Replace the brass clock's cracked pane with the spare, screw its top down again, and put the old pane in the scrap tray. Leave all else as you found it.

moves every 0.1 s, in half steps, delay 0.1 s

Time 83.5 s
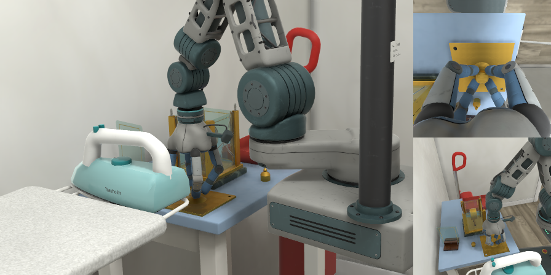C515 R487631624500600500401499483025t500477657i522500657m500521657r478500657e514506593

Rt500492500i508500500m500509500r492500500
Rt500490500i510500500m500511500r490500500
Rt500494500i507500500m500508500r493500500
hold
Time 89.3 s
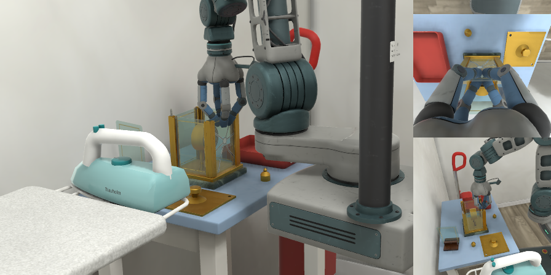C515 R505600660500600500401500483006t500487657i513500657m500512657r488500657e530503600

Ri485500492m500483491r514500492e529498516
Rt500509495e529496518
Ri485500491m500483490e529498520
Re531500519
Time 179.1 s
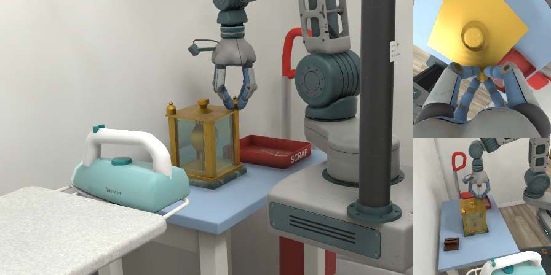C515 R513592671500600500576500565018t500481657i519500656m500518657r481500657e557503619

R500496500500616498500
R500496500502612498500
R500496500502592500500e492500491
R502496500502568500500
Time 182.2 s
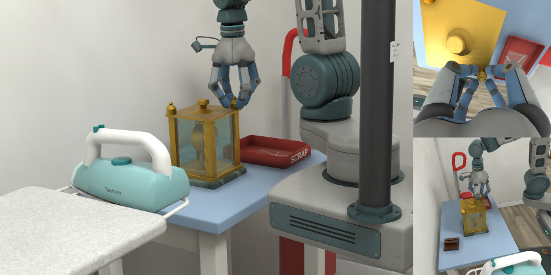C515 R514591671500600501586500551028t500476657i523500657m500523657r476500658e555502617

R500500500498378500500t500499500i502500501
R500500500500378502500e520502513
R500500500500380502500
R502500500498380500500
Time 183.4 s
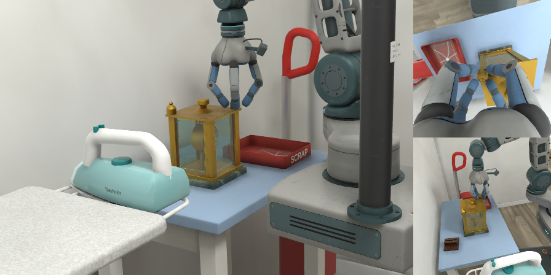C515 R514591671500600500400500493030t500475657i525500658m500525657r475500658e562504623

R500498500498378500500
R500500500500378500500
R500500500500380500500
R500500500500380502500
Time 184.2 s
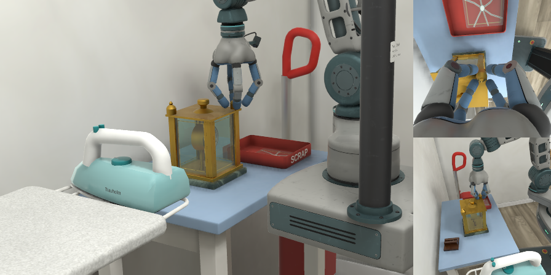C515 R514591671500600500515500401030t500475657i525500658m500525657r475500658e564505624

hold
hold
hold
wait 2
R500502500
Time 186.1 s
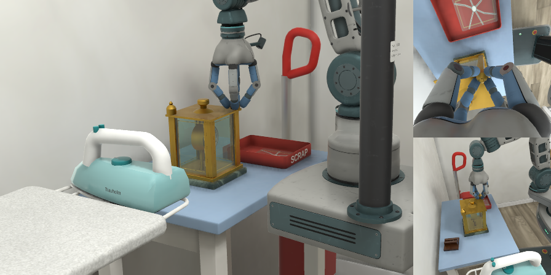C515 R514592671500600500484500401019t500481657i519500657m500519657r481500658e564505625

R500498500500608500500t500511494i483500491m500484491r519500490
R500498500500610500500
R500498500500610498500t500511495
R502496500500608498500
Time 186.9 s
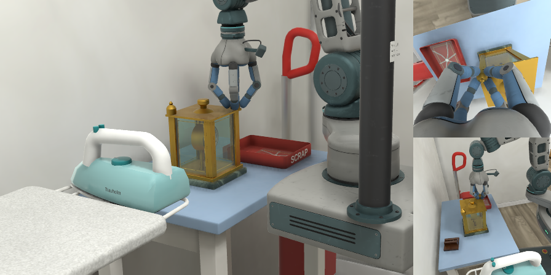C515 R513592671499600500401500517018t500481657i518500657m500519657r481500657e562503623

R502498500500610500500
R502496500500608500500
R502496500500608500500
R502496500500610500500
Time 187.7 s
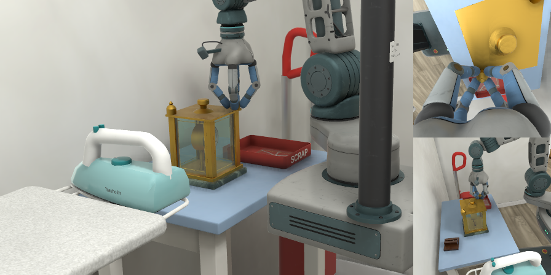C515 R513592671500600500517500599018t500481657i519500657m500519656r481500657e558503620

R502496500502554500500
R502496500500552500500
R502496500500552500500
R502496500500552500500e500500498
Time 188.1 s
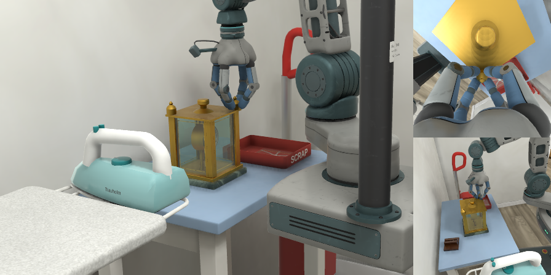C515 R513592671500600500555500584018t500481657i519500657m500519656r481500657e557503619

R502496500500552500500
R502496500500552500500
R502496498502554500500
R502496498502552500500
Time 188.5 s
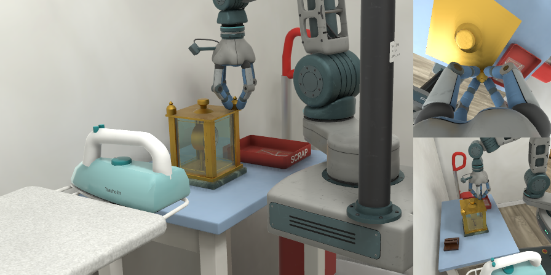C515 R513592671500600500582500557018t500481657i519500657m500519656r481500657e556503618

R502496500500552500500
R502496500500550500500i482499491r518499491
R500500500500490500500
hold
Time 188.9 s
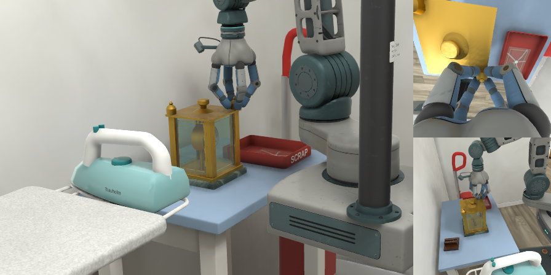C515 R514592671499600500596500528018t500481657i518500657m500519656r481500657e555502617

hold
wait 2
R502496498500498500500t500508497i488499494m500489495r513499494
R502494498t500502499i496500498m500497498r504500498
R500484498t500499500i501500500m500501500r499500500
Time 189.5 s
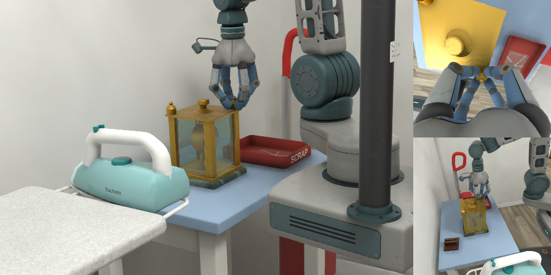C515 R514592671499600500592500540019t500481657i518500657m500519656r481500657e555502617

R500470498t500497500i503500500m500503500r496500500
R502448498t500495499i505500499m500505499r494500499
R505436495t500483500i518500500m500518501r482500500
R511426482t500473500i528500500m500529501r472500500
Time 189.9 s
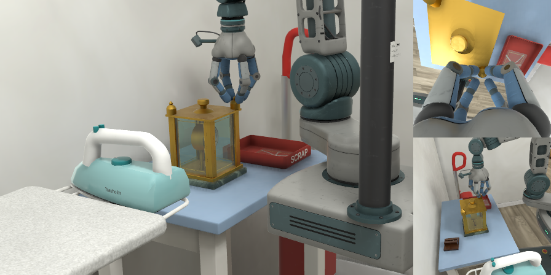C515 R514586671499600500591500541025t500477657i522500657m500522656r477500657e556502615

R519418469t500473500i528500500m500528501r472500500
R526414457t500483500r482500500
R527420453e536504462
R521444464
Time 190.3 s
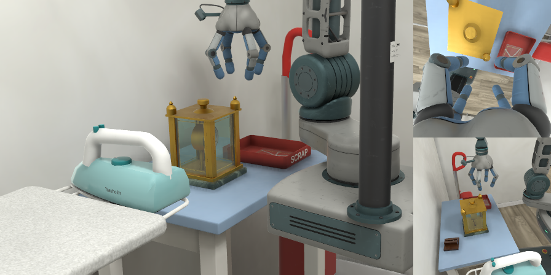C515 R517569665499600501591500541084t500448657i551500658m500551658r449500658e562502607

R513470480
R505488493m500501500
hold
R500498500
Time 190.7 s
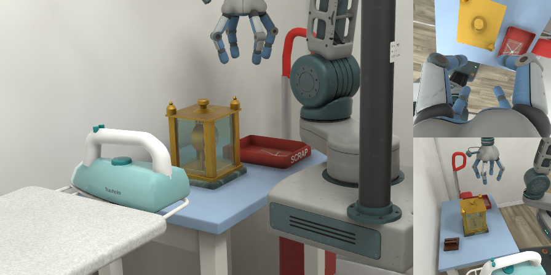C515 R520561660499600501591500541089t500446657i554500657m500554658r446500658e566503603

hold
hold
hold
hold
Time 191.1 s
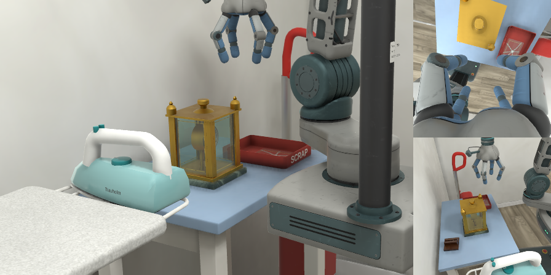C515 R520561660500600500591500541089t500446657i554500657m500554658r446500658e565503604

hold
hold
hold
hold
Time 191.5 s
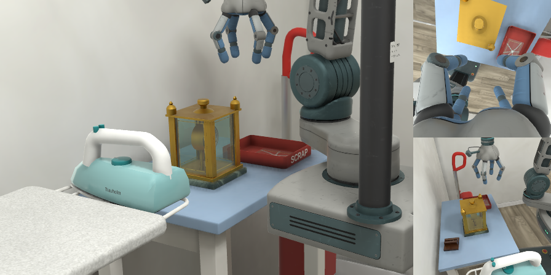C515 R520561660500600500591500541089t500446657i554500657m500554658r446500658e565503604

done
